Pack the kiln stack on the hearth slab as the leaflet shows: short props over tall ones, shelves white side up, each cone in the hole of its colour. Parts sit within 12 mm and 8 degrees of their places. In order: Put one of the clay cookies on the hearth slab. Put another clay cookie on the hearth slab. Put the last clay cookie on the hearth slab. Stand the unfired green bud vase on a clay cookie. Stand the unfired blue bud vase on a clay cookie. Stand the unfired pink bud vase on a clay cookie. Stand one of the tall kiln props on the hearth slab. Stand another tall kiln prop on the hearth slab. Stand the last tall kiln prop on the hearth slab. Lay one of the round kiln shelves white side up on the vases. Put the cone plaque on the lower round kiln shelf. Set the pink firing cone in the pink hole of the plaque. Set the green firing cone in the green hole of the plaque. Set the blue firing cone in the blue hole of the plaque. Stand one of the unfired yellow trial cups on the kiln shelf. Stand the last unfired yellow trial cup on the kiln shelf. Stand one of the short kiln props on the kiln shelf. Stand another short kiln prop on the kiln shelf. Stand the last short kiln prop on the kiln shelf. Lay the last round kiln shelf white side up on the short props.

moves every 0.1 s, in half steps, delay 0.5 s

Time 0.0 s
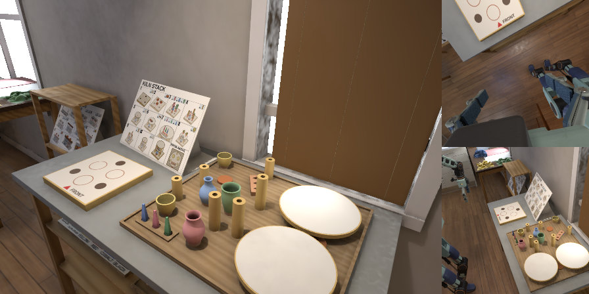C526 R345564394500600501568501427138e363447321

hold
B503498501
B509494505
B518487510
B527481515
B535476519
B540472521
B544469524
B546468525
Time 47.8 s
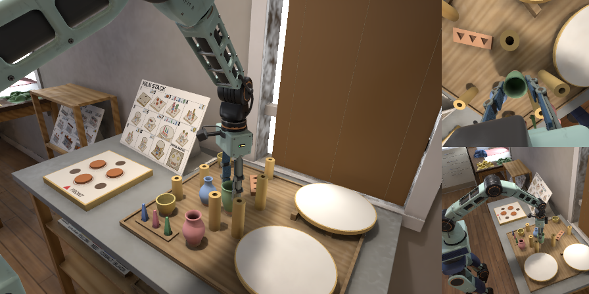C526 R511609413501600500542500409054e475484354

R451456522
R444468526
R435480528
R425492531e473490512
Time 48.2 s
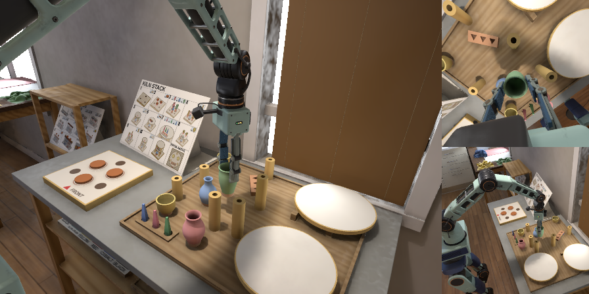C526 R508594414501600500542500409054e470475351

R417502535
R414512537
R411516540
R411516540
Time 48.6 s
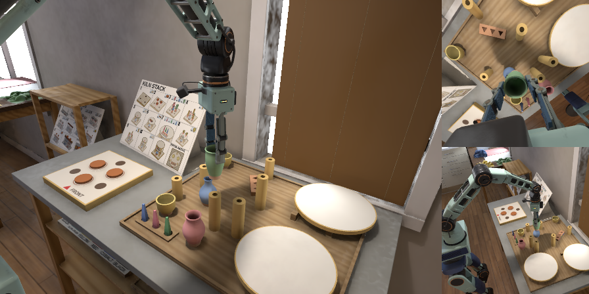C526 R497584418501600500542500409054e463469351

R408516539
R408516539
R408516539
R408518539
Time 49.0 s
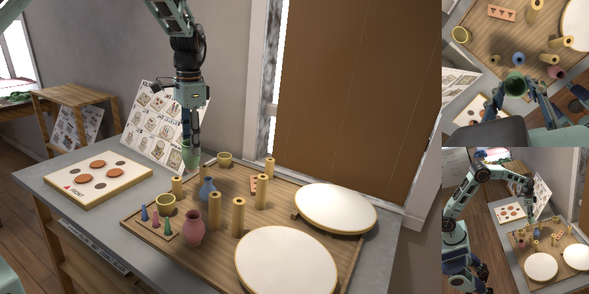C526 R479584426501600500542500409054e456468355

R410518538
R410516538
R408518537e463526531
R408518539e461530532
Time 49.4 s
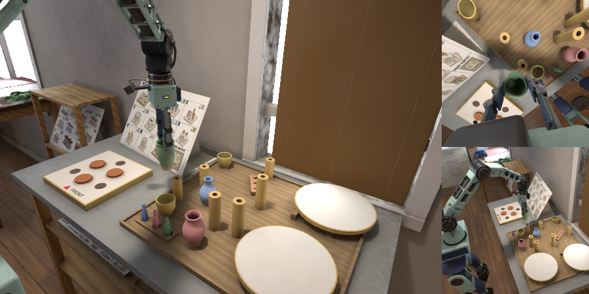C526 R459588435501600500542500409054e448470362

R412520538e459532532
R414522537e457534533
R429524530e462532526
R447524523e471530521
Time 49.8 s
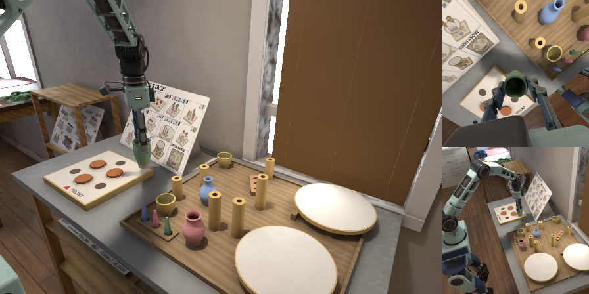C526 R439592443500600500542500409054e438474370

R469520513e485520513
R487510506
hold
hold
